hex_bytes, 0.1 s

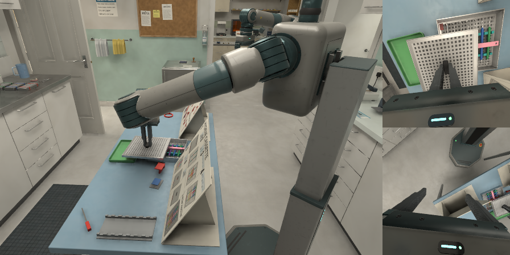R 296 277 1302, 0 100 0, -67 0 -74, 128. L -218 610 987, 0 100 0, 99 0 -12, 16. Base. Camera 682, 0 46 89, 100 -1 0

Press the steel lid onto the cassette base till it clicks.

80080080080080080000083C87F7FE7EB814800FFF800800800
